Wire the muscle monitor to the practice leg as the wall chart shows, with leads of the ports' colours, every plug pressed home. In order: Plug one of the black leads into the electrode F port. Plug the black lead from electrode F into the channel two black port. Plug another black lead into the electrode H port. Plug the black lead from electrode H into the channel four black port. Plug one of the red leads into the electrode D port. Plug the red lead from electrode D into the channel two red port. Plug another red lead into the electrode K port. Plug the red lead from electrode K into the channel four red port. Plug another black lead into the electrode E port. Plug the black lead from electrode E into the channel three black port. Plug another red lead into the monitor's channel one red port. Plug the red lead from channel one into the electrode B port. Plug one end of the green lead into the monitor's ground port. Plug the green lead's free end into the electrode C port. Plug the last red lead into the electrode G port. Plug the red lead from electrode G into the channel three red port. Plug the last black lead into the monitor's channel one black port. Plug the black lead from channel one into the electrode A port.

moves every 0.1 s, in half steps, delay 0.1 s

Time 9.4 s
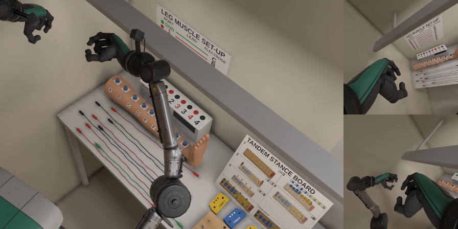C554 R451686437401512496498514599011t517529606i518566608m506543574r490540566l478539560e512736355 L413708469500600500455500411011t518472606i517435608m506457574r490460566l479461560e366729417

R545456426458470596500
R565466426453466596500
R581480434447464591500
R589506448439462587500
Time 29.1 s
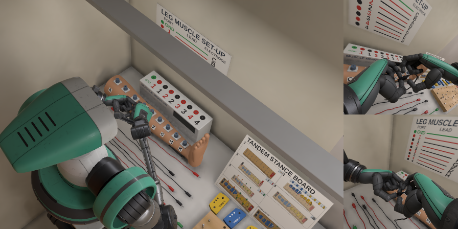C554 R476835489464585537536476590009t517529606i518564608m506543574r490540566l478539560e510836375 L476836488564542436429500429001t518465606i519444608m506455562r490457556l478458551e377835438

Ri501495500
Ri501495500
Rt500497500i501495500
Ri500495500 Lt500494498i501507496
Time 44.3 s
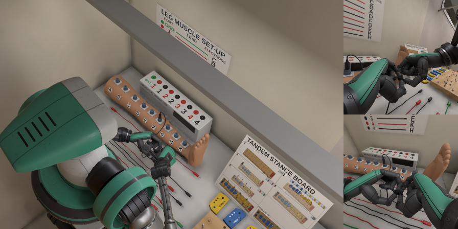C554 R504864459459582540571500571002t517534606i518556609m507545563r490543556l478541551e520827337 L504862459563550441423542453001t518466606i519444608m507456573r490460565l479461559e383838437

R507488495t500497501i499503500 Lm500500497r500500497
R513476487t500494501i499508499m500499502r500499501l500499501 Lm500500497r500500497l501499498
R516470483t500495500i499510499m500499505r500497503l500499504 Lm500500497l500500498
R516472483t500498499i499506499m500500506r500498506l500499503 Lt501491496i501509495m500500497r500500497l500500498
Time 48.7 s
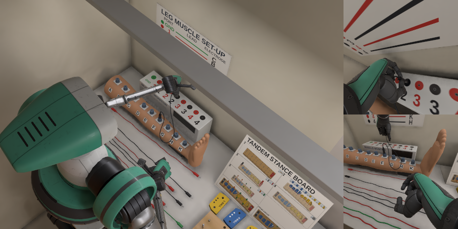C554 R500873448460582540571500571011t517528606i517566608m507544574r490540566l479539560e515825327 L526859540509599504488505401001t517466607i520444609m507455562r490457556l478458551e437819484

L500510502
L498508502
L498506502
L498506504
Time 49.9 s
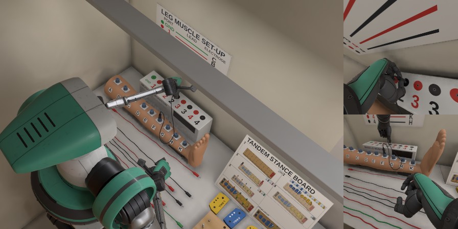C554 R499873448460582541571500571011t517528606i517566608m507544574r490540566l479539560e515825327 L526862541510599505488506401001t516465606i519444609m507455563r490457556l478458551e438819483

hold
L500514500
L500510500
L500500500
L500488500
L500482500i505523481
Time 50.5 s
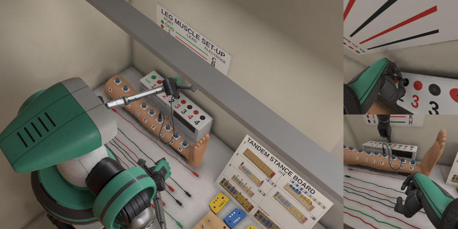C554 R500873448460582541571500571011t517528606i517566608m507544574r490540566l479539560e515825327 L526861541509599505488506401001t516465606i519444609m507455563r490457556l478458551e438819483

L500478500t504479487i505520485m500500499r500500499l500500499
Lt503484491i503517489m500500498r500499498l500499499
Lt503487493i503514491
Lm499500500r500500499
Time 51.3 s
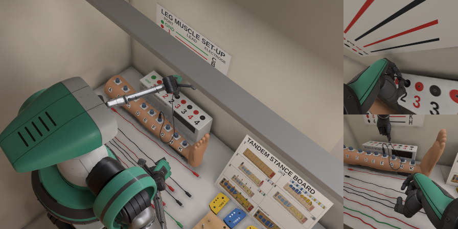C554 R500873448459582540571500571011t517528606i517566608m507544574r490540566l479539560e515825327 L526858541509599505488506401001t517465607i518444609m506455562r490457555l478458551e438819484

L500508500502500504500
L500516500503500506500
L500516500
L500510502
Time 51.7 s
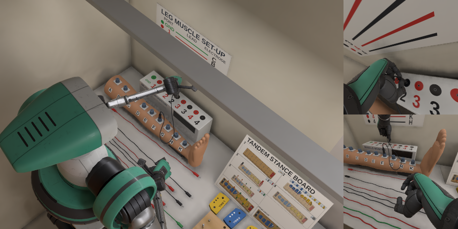C554 R500873448459582540571500571011t517528606i517566608m507544574r490540566l479539560e515825327 L525860541506600506488507401001t517465607i518444609m507455562r490457556l478458551e439818483

L498508504
L498506504
L498508502
L500512500t502486493
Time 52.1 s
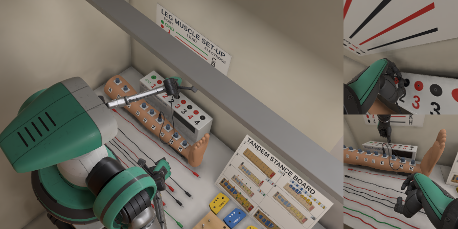C554 R500873448459582541571500571011t517528606i517566608m507544574r490540566l479539560e515825327 L525862541507600506488507401001t517465607i518444609m507455562r490457556l478458551e439819483

L500516500t503483491i504517489
L500516500t503481489i504519487
Lt504479487i505520485
Lt504477485i505522483
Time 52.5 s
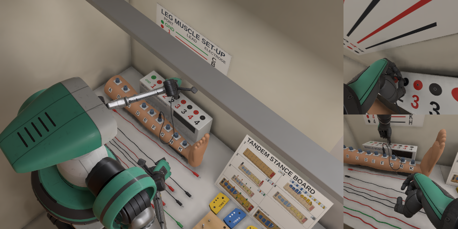C554 R500873448460582541571500571011t517528606i517566608m507544574r490540566l479539560e515825327 L525863541507600506488507401001t516465606i519444609m507455562r490457556l478458551e439819483

Lt505475483i506524481
hold
L500510502
L500516502
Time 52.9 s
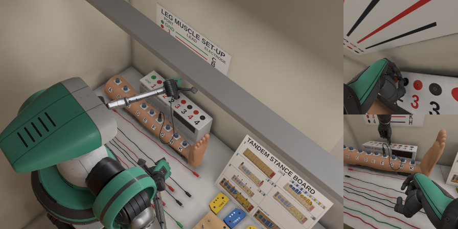C554 R500873448460582541571500571011t517528606i517566608m507544574r490540566l479539560e515825327 L525863541507600506488507401001t517465606i518444609m507455562r490457556l478458551e439819483

L500522500
L500530500
L498534502
L498532502
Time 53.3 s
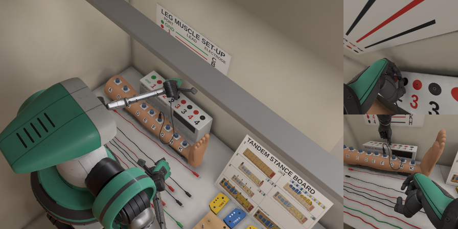C554 R499873448460582541571500571011t517528606i517566608m507544574r490540566l479539560e515825327 L525865541507600507488508401001t517465606i518444609m507454562r490457556l478458551e439819483

hold
L500516502
L500510502
L500508502
hold
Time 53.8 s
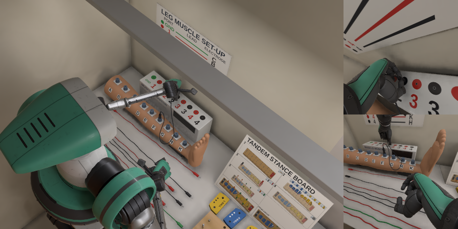C554 R499873448460582541571500571011t517528606i517566608m507544574r490540566l479539560e515825327 L525865541507600507488507401001t517465606i518444609m507454562r490457556l478458551e439819482

hold
R510490497496500498500
R523480492493500493500
R548470481487500487500
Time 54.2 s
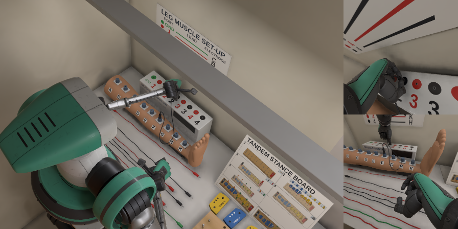C554 R500872448460582540571500571011t517528606i517566608m507544574r490540566l479539560e515824327 L525865541507600506488507401001t517465606i518444609m507454562r490457556l478458551e439819482

R569468469484500482500
R588478460480500480500e560444486 L500508502
R595494457478498480500
R599514455476498478500
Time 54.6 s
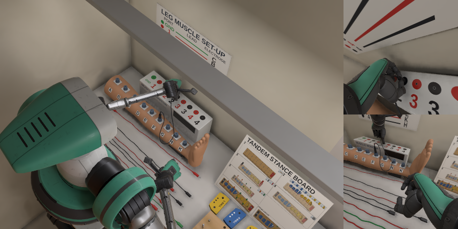C554 R513867441470590531571499571011t517528606i517566608m507544574r490540566l479539560e524817324 L525865541507600506488507401001t517465606i518444609m507454562r490457556l478458551e439819482

R595530457476500478500
R586550462478500478500
R574566467478500478500
R557582475478500478500
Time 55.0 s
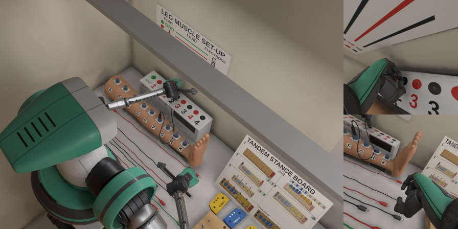C554 R532873432484597516570500571011t517528606i517566608m507544574r490540566l479539560e531809323 L525865541507600506488507401001t517465606i518444609m507454562r490457556l478458551e439819482

R540586484480500478500
R521572492485500485500
R510550497489500489500
R504524500
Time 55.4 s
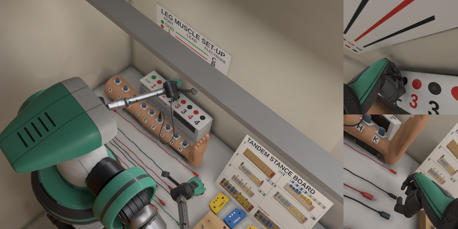C554 R542889427497600502570500571011t517528606i517566608m507544574r490540566l479539560e528815326 L525865541507600506488507401001t517465606i518444609m507454562r490457556l478458551e439819482

hold
hold
R498510500500502500500 L500506502t504475484
R496522498 Lt503482489i504517487m500501503r500501502l500501501
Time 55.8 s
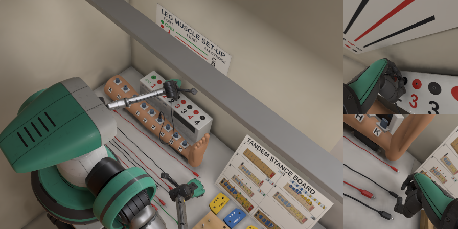C554 R542892427500600500570500571011t517528606i517566608m507544574r490540566l479539560e527817327 L525865541507600506488507401001t517465606i518444609m507454562r490457556l478458551e439819482

R496530498500502500500 Lt501495497i501502495m500501506r500502506l501502506
R496530498t500502500i500497500 L500504502t500505500i499492498m500501510l501502505
R498524498t501505500i501495500 L500492502t501507501i499490499m500501509r500501507
R500516500i501495500 L498476502t501508502i499490501l500500502
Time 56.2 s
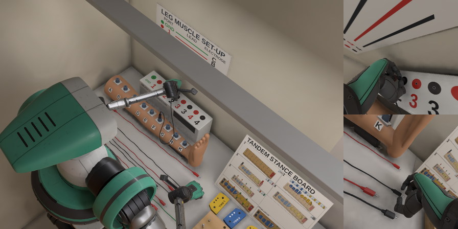C554 R542897426500600500571500570011t517529606i517565608m507544574r490540566l479539560e525819328 L525865541506600506488507401002t517466605i519442607m507456568r490459561l479460555e439819482

Rt500503500i501495500 L496452498500504498500t500504501i499496501r500501503l500500502
Ri501495500 L495438493500508496500t500501500r500500502
Rt499501500i500495500 L491436487499514492500t500499499i500501500r500500501l500500502e466506517
Rt500502500i500495500 L488444483497522490500
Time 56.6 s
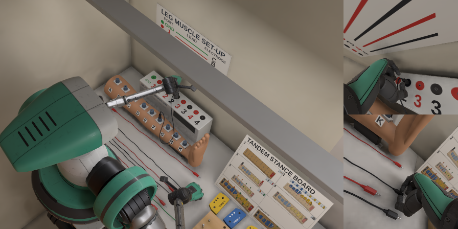C554 R542899426500600500571500570003t518533606i519559608m507544574r490540566l479539560e524820328 L525857541508599506486507401013t518473607i517433608m507457574r490460565l478461558e437819484

Ri500499500 L484454476495530485500
Rt501501499i501498498 L485458470494534481500
R500498500t501503498i501496497m500500498r500501498l500501498 L483462466494534481500
R498492500t501504497i501495497m500500497r500500497l501500497e508494501 L484462462494534481500
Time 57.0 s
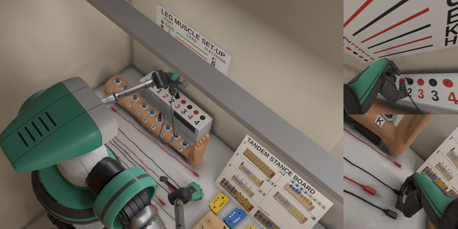C554 R542899426500600500571500570001t517534607i519556608m507544574r490540566l479539560e524820328 L522847536518598501468507405012t518472606i517434608m507457574r490460566l478461559e426822486

R500482500t500506497i501494497m500500497r500500497l501500497 L484464456496536482500
R500470502504500502500t500506497i501493497m500500497r500500497l501500497 L484464454496536482500
R495452506509500511500m500500497r500500497 L485466450494534481500
R493434511515500515500m500500497r500500497l500500498 L485466448494534481500
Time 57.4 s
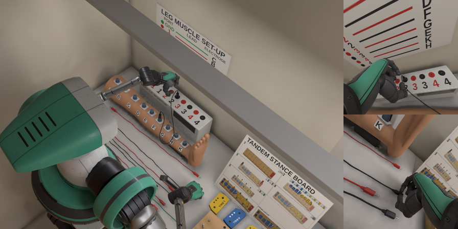C554 R542896426500600501571500570001t518534606i519556608m507544570r490540562l479539556e526818328 L520839527530595493447510416012t518472606i517434608m507457574r490460566l478461559e415825487

R490420519522500522500m500500497r500500497l500500498 L484466442494536481500
R484414525526500527500 L484466438494536481500
R481410530527500529500m500500497r500501498l500501498 L484466432494534481500
R478412536527500529500 L485468426494534481500
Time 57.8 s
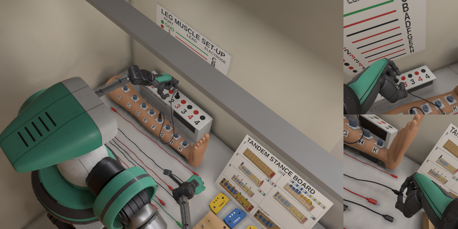C554 R539881430486598515571500570001t518534606i519556608m507544567r491540559l479539554e530810323 L517832515539590481430515430012t518472606i517434608m507457574r490460566l478461559e405826486

R476414538528500527500 L486468416494534481500
R474416540528498527500m500501498r499501498l500501499 L487470408494534481500
R474418542527498529500e516478502 L490474399496532483500
R474420544527500529500e514486505 L492478395495530485500
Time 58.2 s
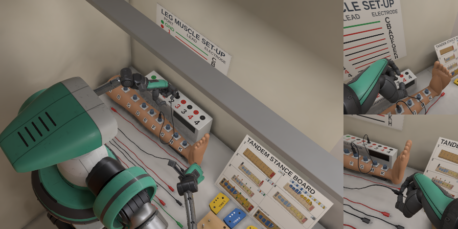C554 R533863439468589533571500570001t518534606i519556608m507544564r490541557l479541552e534804321 L514825498544584468418523448012t518472606i517434608m507457574r490460566l478461559e397827484

R471422547528500527500r500502499l500501499e509498509 L499488389495526487500
R467426549528500527500 L507502390495520489500
R465432551528500527500 L516518399497514494500
R467442547526500527500 L521530412498510496500
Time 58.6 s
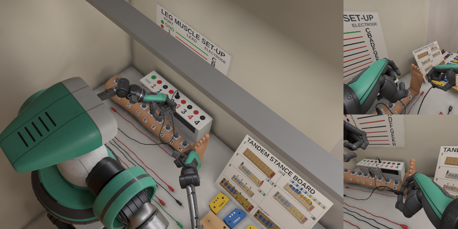C554 R527846449452573548571500570001t518534606i519556608m507545563r490543556l478542551e536803323 L513822476545579458412530462012t518472606i517434608m507457574r490460566l478461559e395830479

R472460537518500520500 L520532436
R481478526513500511500 L514526461498502498500
R488490515 L508514485
R495498506502500502500 L503504494
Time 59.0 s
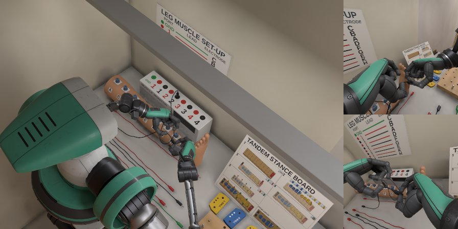C554 R521837457443559558571500570001t518534606i519556608m507545563r490543556l478542551e534809327 L517828462545577455412532466012t518472606i517434608m507457574r490460566l478461559e396834472

hold
hold
hold
Rt500507496i501492495 L500506498498500498500
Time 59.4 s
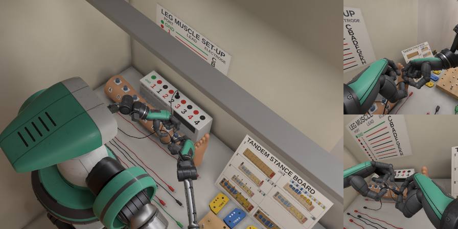C554 R520836458442558558571500570001t518534606i519556608m507545563r490543556l478542551e534809327 L517829461545577455412532466012t518472606i517434608m507457574r490460566l478461559e396834472

Rt501508496 L503510494496498498500
Ri502491495 L505518490494496495500
L507522487494496495500
L512524485
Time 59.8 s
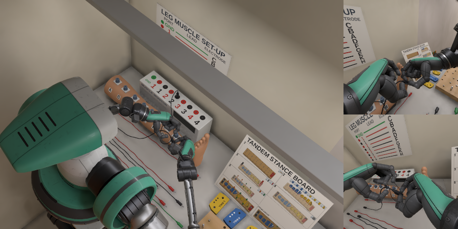C554 R520836458442558558571500570001t518534606i519556608m507545563r490543556l478542551e534809327 L518830460547575454413533464012t518472606i517434608m507457574r490460566l478461559e396835470

L513520485t500498500i501503500
L511514489t500496500i501505500
L507510493498500500500t500496500
Lt500497500i500505500
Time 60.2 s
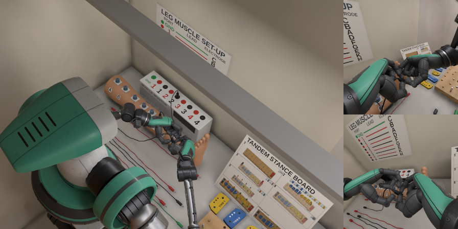C554 R520837458442558558571500570001t518534606i519555608m507545563r490543556l478542551e534809327 L520834457548574453413533463009t518470606i518437608m507457574r490460566l478461559e396836467

L500502498t500498500i500505500
Lt499503500i500505500
Rt500507496i501494496 Lt500503500i501505500
R500496500t500502499i500498499 Li501505500
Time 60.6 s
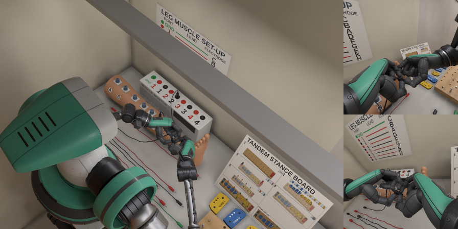C554 R520837458442558558571500570001t518534606i519555608m507545563r490543556l478542551e534809327 L520835457548573452413533462004t518469606i518442608m507457574r490460566l478461559e396836466

R500494500t500499500i500501500 L500498498i501505500
Rt500498500 Li500505499
R502496500t500498500i500502500 Lt500499500i500501499
R509490493t500497500i500503500 Lt500495498i500504497m500500499r500500499l501500499
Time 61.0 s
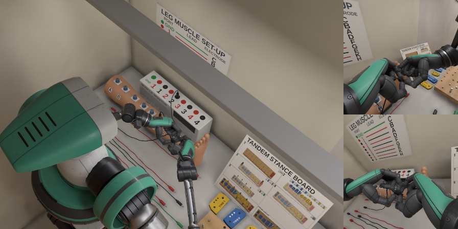C554 R520836458442557558571500570002t518533607i519556608m507545563r490543556l478542551e534809327 L520834457548573452413533462005t518471606i519446608m507457574r490460566l478461559e396836466

R518482484t500494501i499509500m500500502r500499501l500499501 Lt501491497i502507496m500500497r500500497l501500497
R522478478t500494500i499511499m500499506r500499502 Lt501491496i502508495
R522480478t500498500i499507499r500498506l501498505 Lt500494498i501507497m500500497r500500497l501500497
R513488485t500501499i499502499m500500506r500499504l501499504 Lt500497498i499506497m500500497r500500497
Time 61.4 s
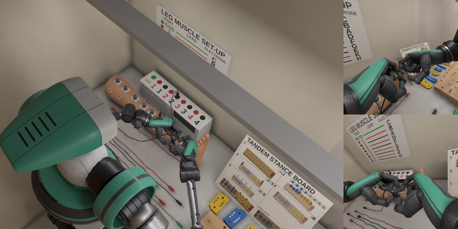C554 R523833455442558558571500570012t518527607i518564608m507544565r490542557l478541551e536804324 L520835456548573452413533462001t518467606i521446608m507457571r490460564l479461557e396836466

Ri499499500m499500506r500497504l501499506 Lt500497498m500500497l500500498
Rr500498503 Lt500496498i501507497m500500497r500500497l500500498
Rr500499503l500499503 Lm500500497l500499498
Rm500500501
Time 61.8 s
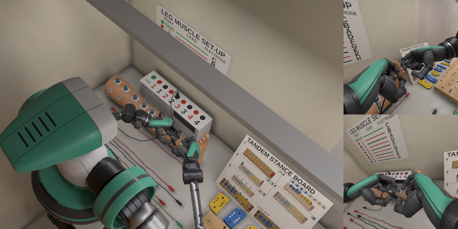C554 R525832453442558558571500570012t518528606i517566608m506544573r490539562l479540558e537800323 L520835456548573452413533462001t518467607i519445609m507456568r490460560l479461554e396836466

Rr500500502l500500501 Lm500499498r500499498l500499499
Rr500501502 L500500500
L500500502502500500500t500494497i502508496r499499499
L503496512504500504500t500491495i502511494r499498499
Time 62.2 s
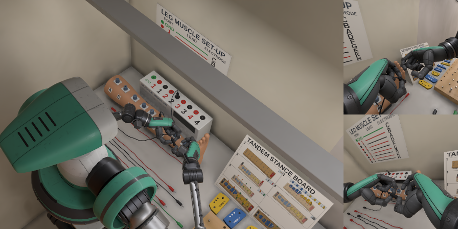C554 R525832453442558558571500570012t518528606i517566608m506543574r490540565l478539559e537800323 L520835457548573452413533462002t518467607i519446609m507455565r490459558l479459552e396836466

L508494525509500509500t501489494i503513492m500500499l500499499
L512498543517500516500i501513492r500499499
L514508560524500520500m500500498r500499499
L513518570528500525500
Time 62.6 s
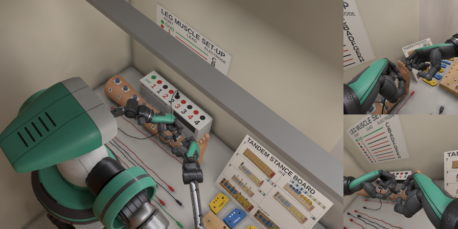C554 R525832453442558558571500570012t518528606i517566608m506543574r490540566l478539559e537800323 L522835463542581459411529465002t518467607i519446610m507455564r490458557l478458552e400835470

L511530571530500527500
L509538569530500527500t501487493i503514491r500500499
L508546565530502527500
L508552559530502527500t502485491i504516489
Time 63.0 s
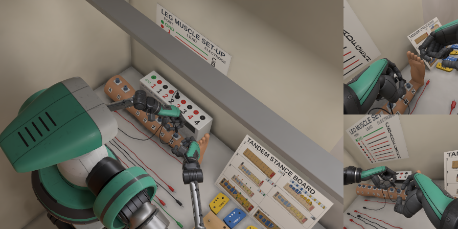C554 R525832453442558558571500570012t518528606i517566608m506543574r490540566l478539559e537800323 L524842478526594477406519471002t518467607i519446610m507455563r490457556l478458551e408831479

L509558551530500527500t502483490i504518487
L510560539524500522500t502481488i504519485
L510554525518500518500t502479487i505521484
L505538513513500509500t502481488i504519485
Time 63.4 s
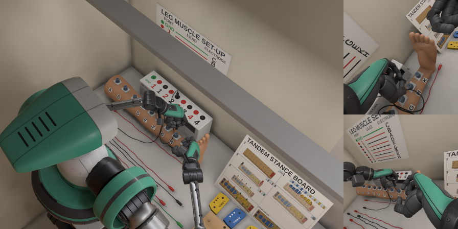C554 R525832453442558558571500570012t518528606i517566608m506543574r490540566l478539559e537800323 L525855488509599494404507474001t518467607i519446610m507455563r490457556l478458551e414828483

L502522504t501486492i503516490m500499499r500499499l500500499
L498510500502500500500t501489494i502513492
hold
Li502513491
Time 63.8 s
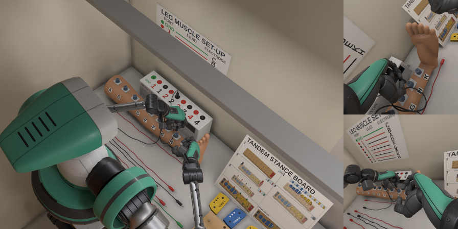C554 R525832453442558558571500570012t518528606i517566608m506543574r490540566l478539559e537800323 L525859489506600498404505474002t518467607i520446610m507454562r490456555l478458550e416828483

hold
L500502500t501488493i501514491
L498508496t501487493m500500501
L499514492500498498500i502514490
